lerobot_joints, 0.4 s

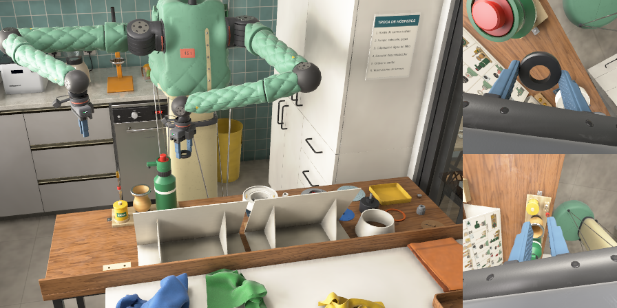R joints 59 94 -64 132 87 -84 108, 498 -514 1233, 0 0 -100, -94 -34 0, 22. L joints 86 15 -107 121 77 -76 -32, 496 -128 1097, -1 0 -100, -64 77 0, 58. Torso joints 931. Base. Camera 2303 -352 2081, -85 20 -48, 23 97 1
{"right_j1.pos": 58.7, "right_j2.pos": 94.1, "right_j3.pos": -64.4, "right_j4.pos": 131.5, "right_j5.pos": 87.4, "right_j6.pos": -84.3, "right_j7.pos": 108.0, "right_grip.pos": 20, "left_j1.pos": 86.3, "left_j2.pos": 15.1, "left_j3.pos": -107.2, "left_j4.pos": 120.7, "left_j5.pos": 77.1, "left_j6.pos": -76.0, "left_j7.pos": -32.3, "left_grip.pos": 53, "t1.pos": 931.3, "forward.pos": 0.0, "left.pos": 0.0, "turn_left.pos": 0.0}

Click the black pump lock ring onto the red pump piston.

{"right_j1.pos": 58.7, "right_j2.pos": 94.0, "right_j3.pos": -64.3, "right_j4.pos": 131.6, "right_j5.pos": 87.5, "right_j6.pos": -84.4, "right_j7.pos": 108.1, "right_grip.pos": 20, "left_j1.pos": 88.6, "left_j2.pos": 8.2, "left_j3.pos": -103.1, "left_j4.pos": 116.0, "left_j5.pos": 82.5, "left_j6.pos": -78.1, "left_j7.pos": -31.3, "left_grip.pos": 43, "t1.pos": 930.6, "forward.pos": 0.0, "left.pos": 0.0, "turn_left.pos": 0.0}
